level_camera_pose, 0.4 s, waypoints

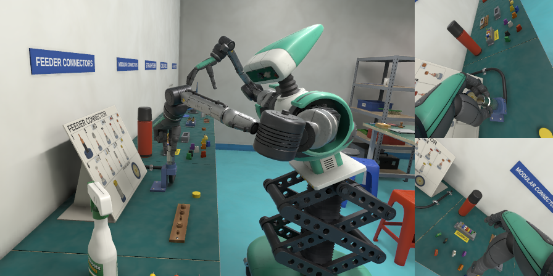R -20 87 1347, 0 100 -1, -100 0 -5, 96, tips 15 -12 123, 21 106 124, 4 106 125, -13 107 122, -28 104 102. L -109 279 926, 0 100 -3, 43 -2 -90, 18, tips 16 -30 124, 24 -64 125, 6 -62 125, -9 -40 61, -21 -40 55. Camera 1075, 1 24 97, 100 -5 0
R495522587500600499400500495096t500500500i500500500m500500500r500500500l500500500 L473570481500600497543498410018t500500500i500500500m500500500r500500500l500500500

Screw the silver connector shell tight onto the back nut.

L473570482500600498458498409004t499487496i498507498m500507497r500499496l500499497
